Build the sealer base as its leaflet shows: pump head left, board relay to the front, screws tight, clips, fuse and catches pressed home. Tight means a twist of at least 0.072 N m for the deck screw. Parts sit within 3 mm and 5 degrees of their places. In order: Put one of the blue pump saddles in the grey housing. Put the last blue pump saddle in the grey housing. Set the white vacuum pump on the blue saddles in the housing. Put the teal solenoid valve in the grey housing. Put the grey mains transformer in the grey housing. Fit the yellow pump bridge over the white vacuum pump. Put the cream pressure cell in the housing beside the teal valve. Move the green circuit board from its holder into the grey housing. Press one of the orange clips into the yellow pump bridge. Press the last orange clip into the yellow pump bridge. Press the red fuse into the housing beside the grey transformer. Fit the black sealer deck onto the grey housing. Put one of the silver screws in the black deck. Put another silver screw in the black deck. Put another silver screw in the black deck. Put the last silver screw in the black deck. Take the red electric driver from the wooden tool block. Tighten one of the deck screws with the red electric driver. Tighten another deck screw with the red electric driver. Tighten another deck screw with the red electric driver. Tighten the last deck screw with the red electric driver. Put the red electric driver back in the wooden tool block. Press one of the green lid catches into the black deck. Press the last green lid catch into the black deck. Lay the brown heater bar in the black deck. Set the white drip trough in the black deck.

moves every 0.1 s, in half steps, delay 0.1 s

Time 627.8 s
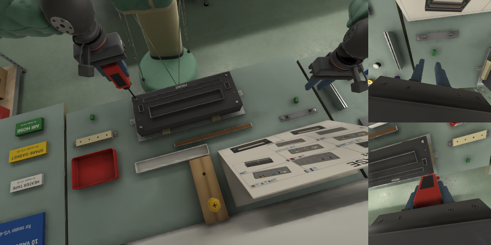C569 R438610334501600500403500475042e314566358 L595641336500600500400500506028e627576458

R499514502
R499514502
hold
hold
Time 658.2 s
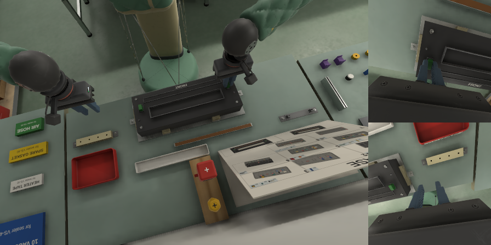C569 R409630315500600500402500478030e294578368 L525645345500600500403500475011e617567428

L494494504
L493494502
L494496500
L496496499
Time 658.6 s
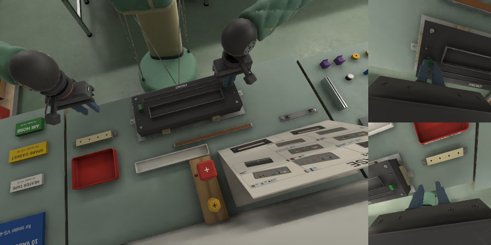C569 R409629315500600500402500478030e294578369 L524645345501600500403501475011e617567428

hold
L499496497
hold
L500496500
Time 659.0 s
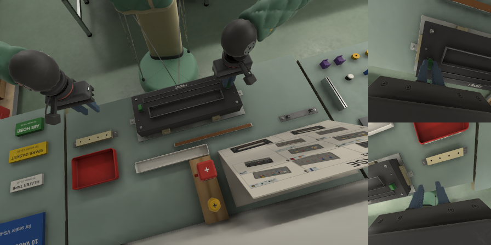C569 R409629315500600500402500478030e294578369 L524645345501600501403501475011e617567427

hold
hold
L499498502
L497502501
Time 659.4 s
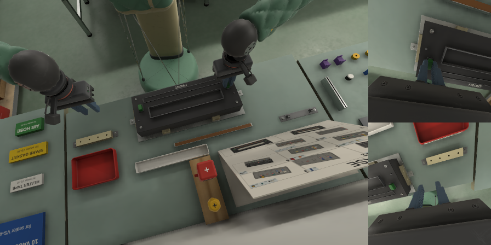C569 R409629315500600500402500478030e294578369 L524645345501600501403501475011e617567427

L497504501
L497502501
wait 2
L499504502
L499510502
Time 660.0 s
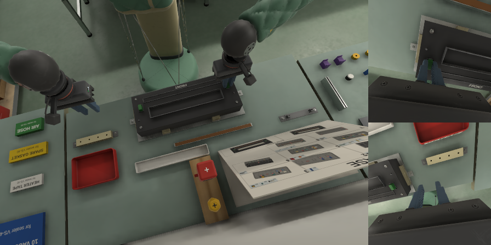C569 R409629315500600500402500478030e294578368 L524646345501600500403501475011e617567427

L499512502
L499516502
hold
hold
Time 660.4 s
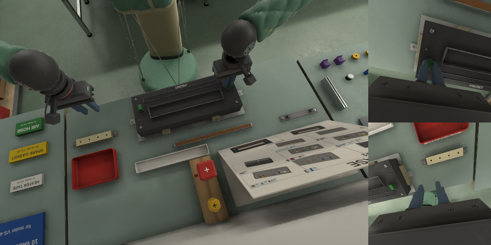C569 R409629315500600500402500478030e294578368 L524646345501600500403501475011e617568427

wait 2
L497508501
L497502501
L497496501
L497494501
